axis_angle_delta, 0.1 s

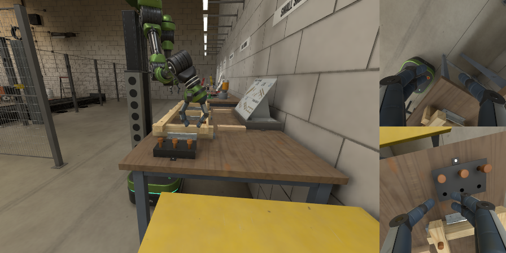R 393 -704 133, -7 2 -100, -99 11 7, 30, tips 0 -24 146, 12 23 147, -12 23 146. L 68 612 148, 0 0 -100, 87 50 0, 60, tips 0 39 146, 12 -38 146, -12 -38 147. Base. Camera 440 -1326 306, -9 95 -29, 99 10 1

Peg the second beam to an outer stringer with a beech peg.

right position: -0.4 -3.3 -3.3; rotation: -0.09 -0.11 -0.99 3.0; gripper: 3.0; thumb: 0.0 0.0 0.0; index: 0.0 0.0 0.0; middle: 0.0 0.0 0.0
left position: 0.0 0.0 0.0; gripper: 6.1; thumb: 0.0 0.0 0.0; index: 0.0 0.0 0.0; middle: 0.0 -0.1 0.0
base: 0.0 0.0 0.0
